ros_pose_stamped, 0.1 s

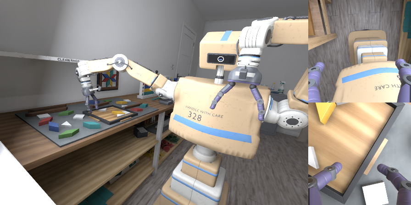R 244 -671 843, -14 24 -96, 87 50 0, 64, tips 0 -41 146, 0 40 147. L 228 97 1032, 0 0 -100, -1 -100 0, 126, tips 0 75 146, 0 -74 147. Base. Camera 779 104 1145, -83 -51 -24, -54 83 11
right_pose: {position: {x: 0.2438, y: -0.6711, z: 0.8430}, orientation: {x: -0.496, y: -0.857, z: -0.070, w: 0.124}}
right_gripper: {position: 0.0645}
right_thumb: {thumb_x: 0.0000, thumb_y: -0.0406, thumb_z: 0.1460}
right_index: {index_x: 0.0000, index_y: 0.0405, index_z: 0.1468}
left_pose: {position: {x: 0.2278, y: 0.0966, z: 1.0322}, orientation: {x: 1.000, y: -0.004, z: -0.001, w: 0.000}}
left_gripper: {position: 0.1261}
left_thumb: {thumb_x: 0.0000, thumb_y: 0.0746, thumb_z: 0.1460}
left_index: {index_x: 0.0000, index_y: -0.0740, index_z: 0.1466}
base: {forward: 0.0000, left: 0.0000, turn_left: 0.000}

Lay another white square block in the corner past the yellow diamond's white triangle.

right_pose: {position: {x: 0.2909, y: -0.6988, z: 0.8388}, orientation: {x: -0.427, y: -0.903, z: -0.021, w: 0.042}}
right_gripper: {position: 0.0656}
right_thumb: {thumb_x: 0.0000, thumb_y: -0.0408, thumb_z: 0.1460}
right_index: {index_x: 0.0000, index_y: 0.0415, index_z: 0.1468}
left_pose: {position: {x: 0.2281, y: 0.0966, z: 1.0321}, orientation: {x: 1.000, y: -0.004, z: -0.001, w: 0.000}}
base: {forward: 0.0001, left: 0.0001, turn_left: 0.000}
